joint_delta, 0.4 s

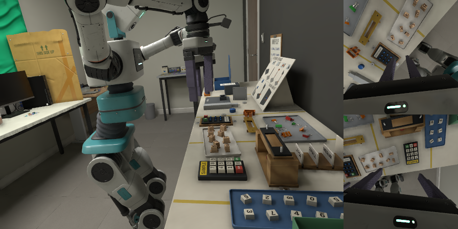R joints -20 126 29 112 -57 82 -117, 386 -331 240, 0 -1 -100, -48 -88 0, 128. L joints 108 3 -96 83 108 -88 25, 422 -52 182, -1 0 -100, -81 -58 0, 36. Torso joints 331. Base. Camera 310 -1002 378, -4 96 -29, 99 1 -12

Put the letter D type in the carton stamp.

R501501501500500501499500 L396417446399423567312500
